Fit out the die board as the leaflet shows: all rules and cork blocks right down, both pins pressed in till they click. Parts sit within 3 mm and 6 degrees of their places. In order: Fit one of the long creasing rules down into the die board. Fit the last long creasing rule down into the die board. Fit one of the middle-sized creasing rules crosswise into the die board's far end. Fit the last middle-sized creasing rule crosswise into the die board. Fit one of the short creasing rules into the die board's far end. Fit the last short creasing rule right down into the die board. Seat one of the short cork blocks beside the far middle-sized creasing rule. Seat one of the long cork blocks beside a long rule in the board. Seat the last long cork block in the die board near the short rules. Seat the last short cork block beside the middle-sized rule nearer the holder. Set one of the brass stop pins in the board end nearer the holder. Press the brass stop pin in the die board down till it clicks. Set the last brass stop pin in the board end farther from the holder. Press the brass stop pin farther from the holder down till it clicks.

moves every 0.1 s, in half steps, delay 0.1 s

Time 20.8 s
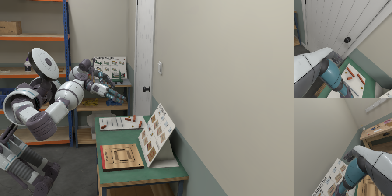C517 R464631675585543532537497407119t521486652i530630654m506630655e379645581 L427657836554556437445467423119t521513652i530370654m506370654e318699899

hold
R500496500 L500496500
R500488500e505504504 L500488500e503494498
R497478500e509502506 L498478501e503486498
R497468500e506494505 L498468501e503474498
R498460501e505482506 L499462498500500500500e503466500
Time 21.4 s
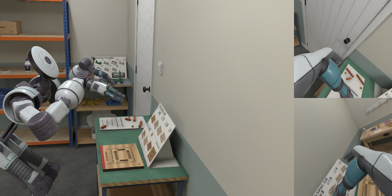C517 R464628675585543532537497407119t521486652i530630654m506630655e380645581 L427654836554556437445467424119t521513652i530370654m506370654e319697899

R500448500e505472506 L499450498e506454501
R500442500e506468508 L500442500e507446502
R500442500e503466508 L500440500e505444504
R500446500499500498500e502464506 L500446500e504448502
R500452500e498464504 L500452500e500454500
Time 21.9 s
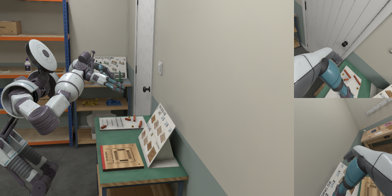C517 R464614675585543532537497407119t521486652i530630654m506630655e381638583 L427640836554556437445467424119t521513652i530370654m506370654e320685899

R500450500e498460504 L500450500e501454502
R498450501e498460504 L500450500e501454502
R498450501502500499500e498460504 L500450500500500497500e500454500
R498454501e498462504 L500456500e500460500
R500462500e497466502 L498462501e502464499
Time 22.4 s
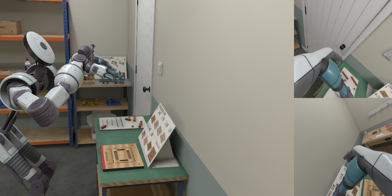C517 R464601675585542532537497407119t521486652i530630654m506630655e381628584 L427627836554555437444468424119t521513652i530370654m506370654e320673900

R500466500e497468502 L498466501e502468499
R500468500e497472502 L500468500e500468497
R500460500e497466502 L500460500e502462499
R499458498e494462502 L500458500e502458499
R499460498e494462502 L499460498e499460498
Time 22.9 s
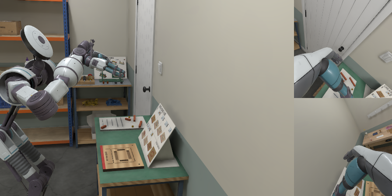C517 R463590675585542532537497407119t521486652i530630654m506630655e380617585 L427616836554555437444468424119t521513652i530370654m506370654e321662899

R498460501e492462503 L499460498e498462497
R498452501e491454504 L498454501e498454497
R500454500e490454503 L498454501e498454497
R500458500e487456502 L500456500e498454497
R500460500e485456504 L500458500e498456497
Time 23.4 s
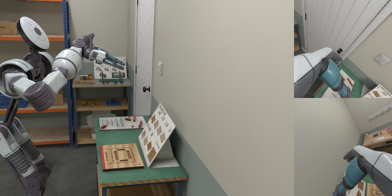C517 R463579675585542532537497407119t521486652i530630654m506630655e378608586 L426606836554555437444468424119t521513652i530370654m506370654e320653899

R500462500e485458504 L500460500e495458496
R503474500e484466502 L503472500e494466495
R504484499e485476504 L503482500501500502500e494476492
R506498501500500503500e492492503 L504496499500500503500e498488494
R504504499e500502503 L503502500e499498496
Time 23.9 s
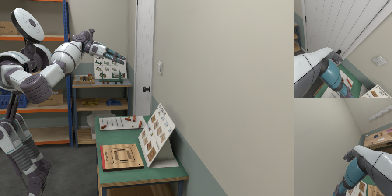C517 R464572675585542532537497407119t521486652i530630654m506630655e374599586 L427599836554556437444467424119t521514652i530370654m506370654e319644898

R503508500 Le502502499
L500496500
hold
hold
B500499500
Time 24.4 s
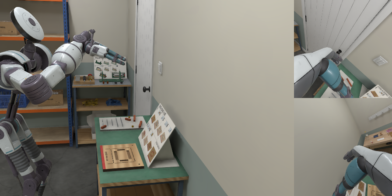C517 R464574675584543532537497407119t521486652i530630654m506630655e374599587 L427600836554556437445467424119t521514652i530370654m506370654e319644897

B498495500
B497488500
B495482500
B493476500
B491471500
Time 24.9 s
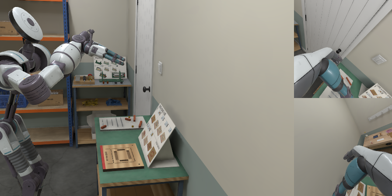C517 R463573671585543532537497407119t521486652i530630654m506630655e373599583 L426600831554556437445467424119t521514652i530370654m506370654e318644893

B491467500
B490465500
B490464500
B489463500
B490463500
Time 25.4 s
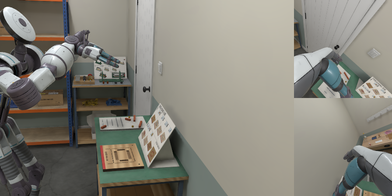C517 R457573653585543532537497407119t521486652i530630654m506630655e367599566 L420599813554556437445467424119t521514652i530370654m506370654e312644876

B490465500
B491468500
B492472500
B493477500
B495482500
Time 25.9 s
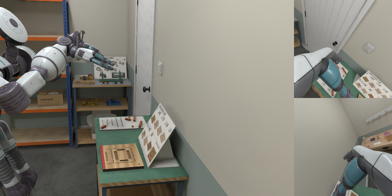C517 R452573636585543532537497407119t521486652i530630654m506630655e362599549 L415599796554556437445467424119t521514652i530370654m506370654e307644859

B497488500
hold
hold
hold
hold
